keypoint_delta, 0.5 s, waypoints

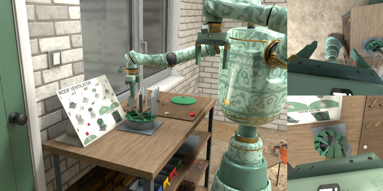R -62 448 1552, 0 100 1, 31 -1 95, 1. L 259 188 1080, 0 100 0, -69 0 72, 110. Base. Camera 621, 0 28 96, 100 0 0

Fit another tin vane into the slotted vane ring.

R507498505500501506501501496 B500500500
